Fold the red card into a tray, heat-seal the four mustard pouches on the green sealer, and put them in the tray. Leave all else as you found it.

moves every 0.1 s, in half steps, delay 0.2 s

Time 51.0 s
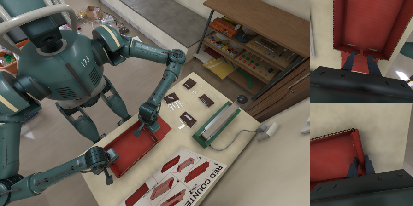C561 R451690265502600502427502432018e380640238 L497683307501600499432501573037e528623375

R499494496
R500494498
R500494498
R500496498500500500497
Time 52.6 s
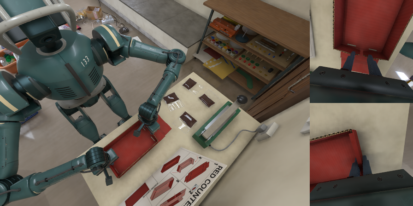C561 R451691264500600500427500432009e380640238 L496683307501600499432502574037e528623375

hold
hold
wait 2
R500506502502498502515
R500492502
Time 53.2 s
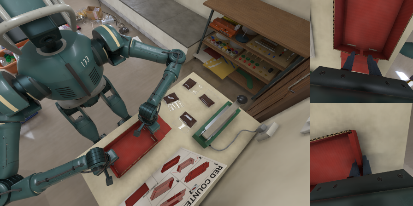C561 R451693264501600499426500432009e380640238 L496683307501600499432501574037e528623375

R502474500
R502460500
R502446500
R502434498500502500476
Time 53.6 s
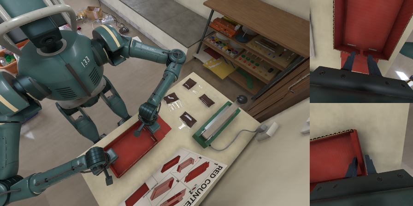C561 R451689265500600500427500432024e380639238 L496683307501600499432501574037e528623375

R504448501
R505472503500500500500
R505490503
R504500501
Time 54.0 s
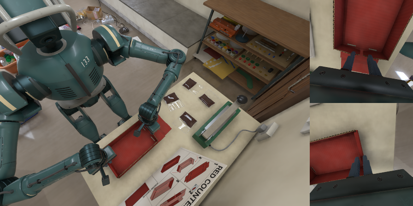C561 R451678265500600500426500432006e382635236 L496683307501600499432501574037e528623375

R504510501
R505518503
R503522503
R502522500
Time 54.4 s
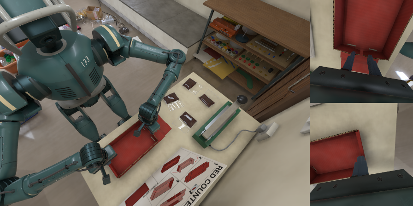C561 R452678265500600500427500432000e383635236 L496683307501600499432501574037e528623375

R500522500
R500520498
R500520498
hold
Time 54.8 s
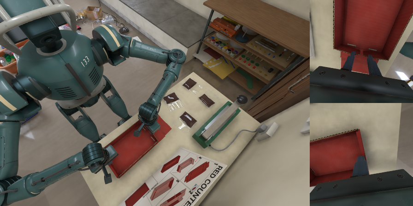C561 R452681266501600500427500432000e383636237 L496683307501600499432501574037e528623375

hold
hold
L500504502
L500492502
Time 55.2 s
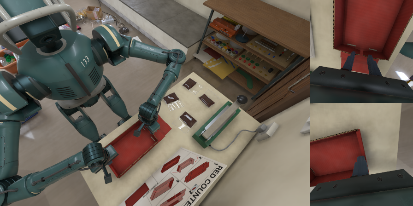C561 R452681266500600499427500432000e383636237 L496683307501600499432502574037e528623375

L503480505
L510472510502496500461
L517482514502474500500e504484517
L523494517500448500500e505488526
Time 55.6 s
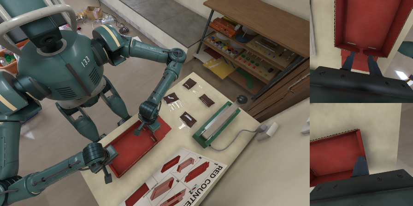C561 R452681266500600500427500432000e383636237 L497680308500600499432501573039e529622376

L522500519500436502500
L522502519500436502500
L523502517500436500500
L523502517500436500500
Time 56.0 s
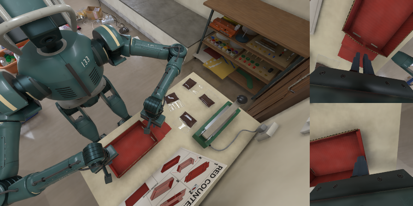C561 R452681266500600500427500432000e383636237 L501678312500600500410500543006e530620381

L523502517500436500500
L521502519500436500500
L522502519500436500500
L524504520500436500500e500496529
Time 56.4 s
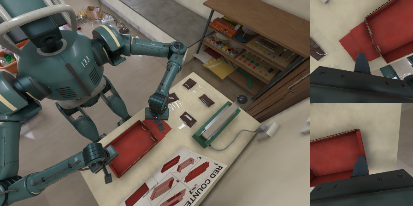C561 R452681266500600500427500432000e383636237 L506678316500600500400500502000e530621387

L528508522500436500500e500492531
L531514525500438500500e497502532
L538532535500450500500e495508542
L543548540500466500500
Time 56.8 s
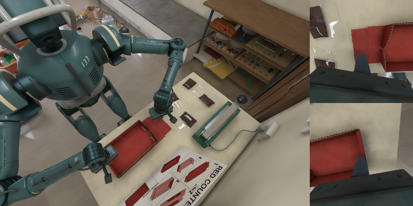C561 R452681266500600500427500432000e383636237 L511679321500600500413500450000e530620393

L540550535500484500500
L531542525
L517526514
L507510504502500500500
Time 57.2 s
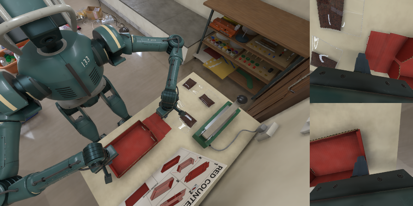C561 R452681266500600500427500432000e383636237 L520688329500600500426500432000e529622402

hold
L500500498500500500500
hold
L500504498
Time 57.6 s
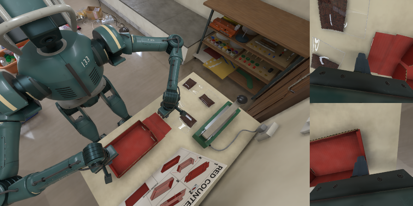C561 R452681266500600500427500432000e383636237 L521691330500600500426500432000e528623404

L494518491
L489530485500498500500
L490528488
L497518493
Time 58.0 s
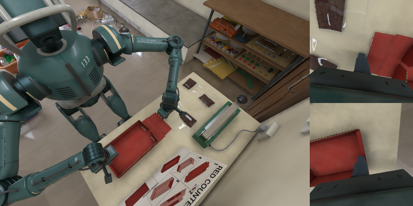C561 R452681266500600499427500432000e383636237 L520693329500600500426500432000e528624403

hold
hold
L499502496
L497500495
L494500491
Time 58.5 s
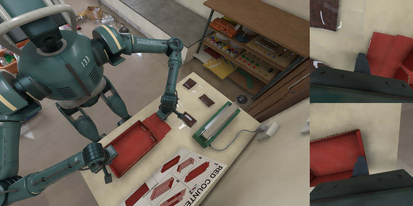C561 R452681266500600499427500432000e383636237 L519696328500600500427500432000e528625401

L494500491
hold
hold
L497496495
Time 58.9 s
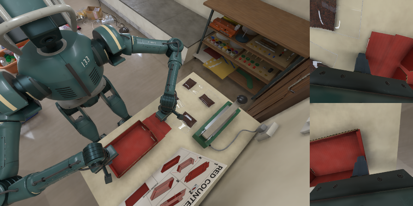C561 R452681266500600499427500432000e383636237 L518696328500600500427500432000e528626400

L497490495
L497480495
L495472493
L492464490
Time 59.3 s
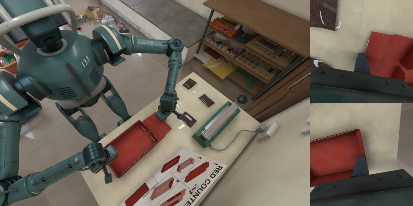C561 R452681266500600499427500432000e383636237 L518694328501600500427501431000e528625400

L490458488
L487456485
L485458483
L482460480
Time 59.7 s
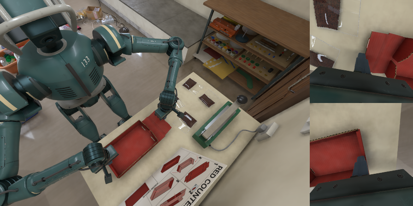C561 R452681266500600499427500432000e383636237 L517686326501600500427501432000e529623400

L482464480
L487478485
L497498495
L512522509e499496514
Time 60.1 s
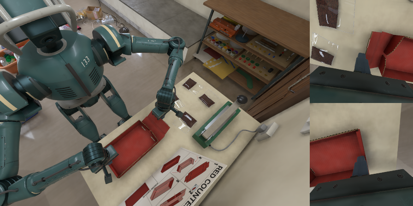C561 R452681266500600499427500432000e383636237 L514679323500600500427500432000e529621396

L524544520e497502526
L528554522e495514525
L524554522
L516552514
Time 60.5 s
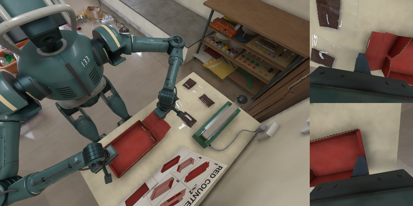C561 R452681266500600499427500432000e383636237 L516682325500600500427500432000e529621398

L507548506
L499532496
L492510488
L488480487497500505500
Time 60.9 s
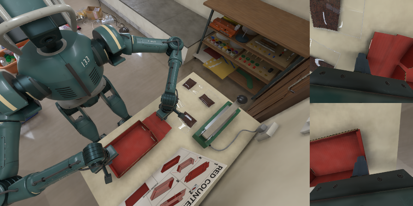C561 R452681266500600499427500432000e383636237 L519693328500600500427500432000e528625402

L488458487492500509500
L483446482487500514500
L475444474485500515500
L465442464486500516500
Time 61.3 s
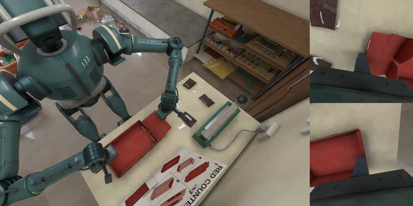C561 R452681266500600499427500432000e383636237 L517689326496600496427494432000e528624401

L454442455486500516515
L451454453487500514500
L455468454490500510529e505492468
L456484456494500507500
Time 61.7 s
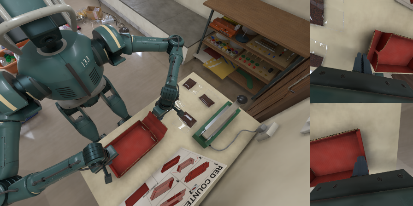C561 R452681266500600499427500432000e383636237 L509676319485598486429479433008e529622401

L460494459500500502528
L467506464506500493500
L472512469511500486500
L477514475515500485500
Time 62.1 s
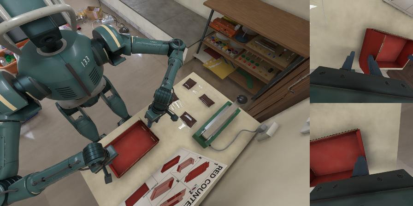C561 R452681266500600499427500432000e383636237 L500673310482597484429476434044e530621393

L480516477515500485500
L485520483516500483500
L490520488514500484500
L495514493508500491500
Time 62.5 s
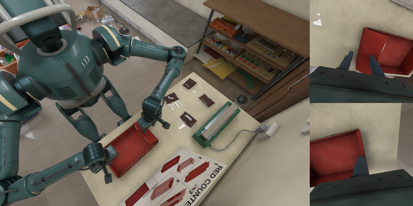C561 R452681266500600499427499432000e383636237 L495676306494600494427492432049e529621379

hold
hold
hold
L499514496
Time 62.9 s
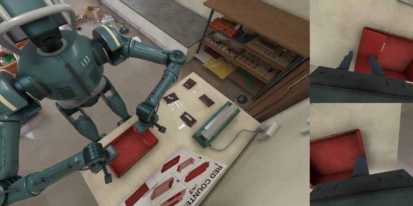C561 R452681266500600499427500432000e383636237 L494678305500600499427500432049e528621372

L497528495502500500500
L497538493
L497542493
L497546495e497514495
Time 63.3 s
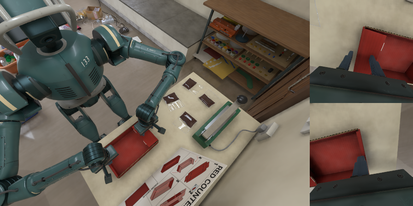C561 R452681266500600499427500432000e383636237 L493681305500600500427500432050e528623371

L498546498500500500487
L502534500
L507518504500500500480
L511506506
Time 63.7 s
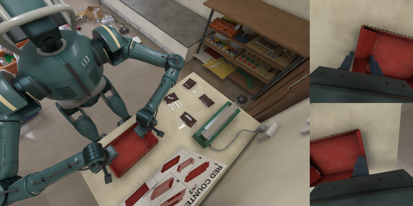C561 R452681266500600499427500432000e383636237 L493690304500600500427499432041e527626370

L507502506500500500490
L507500506502500498490
L509500506502500498490
L509498506502500498490
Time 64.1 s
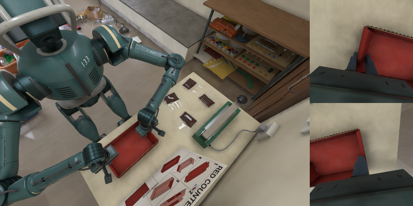C561 R452681266500600499427500432000e383636237 L494691305499600499427499432023e527627372

L509498506502500498490
L507496504505500497490
L505496503505500497491
L502494500
